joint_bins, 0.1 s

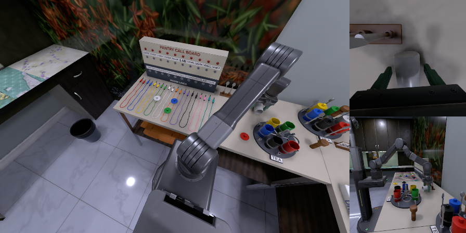R joints 26 66 54 0 60 -32, 628 -349 23, 0 0 -100, 11 -99 0, 76. Torso joints 469. Base. Camera -101 25 699, 53 21 -82, 37 -93 0

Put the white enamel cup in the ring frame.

128 128 128 128 128 128 94 128 128 128 128
